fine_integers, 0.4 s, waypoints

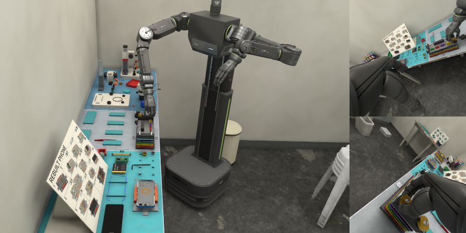R 541 -23 102, 0 -1 -100, 53 85 -1, 18, tips 14 23 104, 20 53 105, 6 55 105, -8 35 47, -18 34 43. L 386 324 387, 0 0 -100, -97 25 0, 81, tips 13 10 103, 18 -89 104, 3 -90 105, -11 -90 102, -24 -88 86. Base. Camera 1742 1116 1016, -68 -55 -48, -66 75 7
54128,-2252,10167,8689,30184,-107,1823,1365,2321,10449,1968,5270,10470,565,5537,10491,-822,3519,4745,-1824,3434,4286,38589,32375,38668,19172,-24880,-3,8060,1263,1033,10330,1774,-8906,10425,332,-8956,10524,-1054,-9009,10211,-2365,-8790,8573,0,0,0

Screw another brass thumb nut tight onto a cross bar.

54219,-2181,10172,12893,28654,-32,323,1357,5113,9351,1794,4164,10051,478,4246,9957,-829,3532,4727,-1811,3485,4283,38694,32330,38666,19165,-24876,-19,8060,1263,1033,10330,1774,-8906,10425,332,-8956,10524,-1054,-9009,10211,-2365,-8790,8573,1,2,-3
